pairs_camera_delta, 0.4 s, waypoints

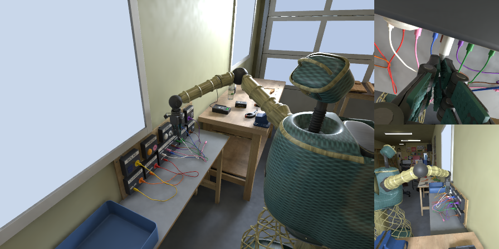R -68 61 1398, 2 88 48, 48 -43 77, 4. Base. Camera 942, -2 -88 -48

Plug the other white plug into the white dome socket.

position x=-1 y=+1 z=+0 rotation rx=-0.1 ry=-0.1 rz=-0.1 grip=+12 | base forward=+0 left=+0 turn_left=+0.0
